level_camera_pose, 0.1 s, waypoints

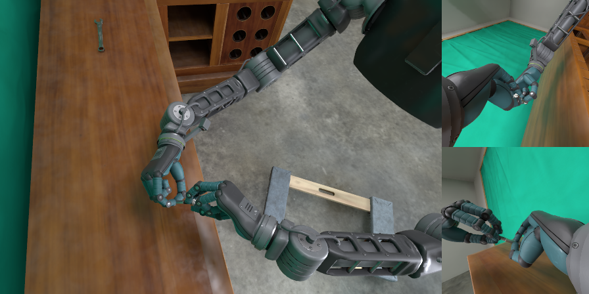R -29 574 184, 34 42 -85, -62 -58 -53, 0, tips 18 35 106, 20 50 107, 6 45 63, -10 43 56. L 15 544 187, -82 57 10, 36 63 -69, 5, tips 15 -37 124, 24 -56 125, 6 -58 125, -10 -43 56. Base. Camera 1629, 11 85 51, 99 -13 0
R493643296534542415438442447000t500500500i500500500m500500500r500500500 L504636297418557510536563431005t500500500i500500500m500500500r500500500 B500500500

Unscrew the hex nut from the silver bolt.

R493643296534543416439442446000t503518491i505480480 L504636297418556509549578461000t500494498i499503499m500503499
